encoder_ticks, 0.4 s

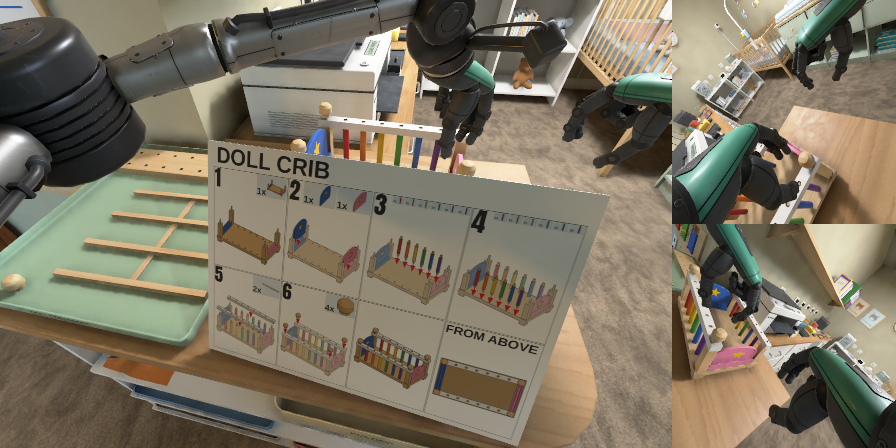R joints 99 67 -82 94 98 -43 -10, 633 -258 198, 24 16 -96, 80 53 29, 39, tips 15 20 124, 24 74 125, 6 74 125, -10 40 66, -21 39 60. L joints 109 16 -88 78 76 -63 33, 613 -71 202, 2 0 -100, -83 55 -2, 39, tips 15 -20 124, 24 -74 125, 7 -74 125, -10 -40 66, -22 -39 59. Torso joints 188. Base. Head 11 34. Camera 171 17 455, 68 16 -71, 19 -98 -4
3175,2811,1117,3118,3162,1562,1934,39,15,20,124,24,74,125,6,74,125,-10,40,66,-21,39,60,3288,2233,1046,2935,2917,1335,2418,39,15,-20,124,24,-74,125,7,-74,125,-10,-40,66,-22,-39,59,188,0,0,2048,2178,2439

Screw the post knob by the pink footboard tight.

3192,2740,1129,3065,3205,1459,1854,39,15,20,124,24,74,125,6,74,125,-10,40,66,-21,39,60,3235,2364,1123,2943,3068,1338,2056,39,15,-20,124,24,-74,125,7,-74,125,-10,-40,66,-21,-39,59,188,0,0,2048,2177,2439
